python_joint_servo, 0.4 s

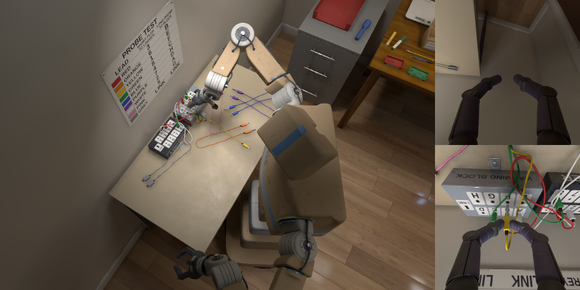R joints 126 50 -132 126 -72 -27 101, 437 -408 124, 52 -28 -81, 49 87 1, 6, tips 0 -13 146, 0 10 146. L joints 117 70 -109 139 -63 -27 54, 428 320 165, 67 -12 -73, 17 99 -1, 20, tips 0 18 146, 0 -18 147. Torso joints 452. Base. Camera 257 422 1389, 3 -43 -90, -100 -4 -2
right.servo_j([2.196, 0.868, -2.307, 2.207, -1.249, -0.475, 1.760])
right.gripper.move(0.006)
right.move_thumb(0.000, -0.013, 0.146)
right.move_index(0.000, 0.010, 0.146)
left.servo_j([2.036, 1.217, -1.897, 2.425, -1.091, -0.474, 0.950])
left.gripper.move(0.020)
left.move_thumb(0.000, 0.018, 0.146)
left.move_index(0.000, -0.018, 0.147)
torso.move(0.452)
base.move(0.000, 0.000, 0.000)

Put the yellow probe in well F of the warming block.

right.servo_j([2.168, 0.851, -2.318, 2.216, -1.248, -0.534, 1.780])
right.gripper.move(0.000)
right.move_thumb(0.000, -0.001, 0.142)
right.move_index(0.000, -0.006, 0.139)
left.move_thumb(0.000, 0.019, 0.146)
